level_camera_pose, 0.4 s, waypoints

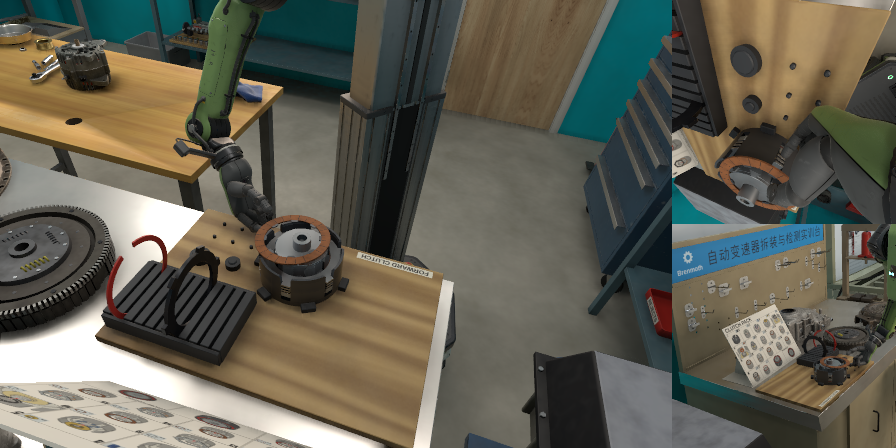R -95 530 603, 71 -3 -70, 0 100 -4, 23, tips 15 21 124, 15 74 125, 6 43 74, -10 40 66. Base. Camera 617, 5 66 75, 100 -7 0
R476633401571497430500600496023t500500500i500500500m500500500r500500500 B500500500

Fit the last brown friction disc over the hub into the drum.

R478633399571497430500600495006t500509499i501488499m500500499r500500499
